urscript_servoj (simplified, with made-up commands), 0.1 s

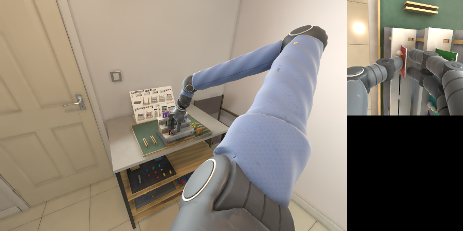R joints 33 121 -53 120 -44 7 139, 461 -760 128, 34 -2 -94, 78 -55 29, 7, tips 0 -15 176, 15 14 178, -15 14 178. Torso joints 610. Base. Head -62 28. Camera 94 -90 653, 41 -77 -48, -88 -47 0
servoj([0.5707, 2.1045, -0.9334, 2.0997, -0.7634, 0.1304, 2.4342])
rq_move(244)
set_thumb([0.000, -0.015, 0.176])
set_index([0.015, 0.014, 0.178])
set_middle([-0.015, 0.014, 0.178])
set_torso([0.610])
set_base([0.000, 0.000, 0.0000])
set_head([-1.0831, 0.4949])

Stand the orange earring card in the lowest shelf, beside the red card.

servoj([0.5713, 2.1059, -0.9336, 2.1007, -0.7634, 0.1312, 2.4344])
rq_move(240)
set_thumb([0.000, -0.016, 0.176])
set_index([0.015, 0.015, 0.178])
set_head([-1.0817, 0.4954])
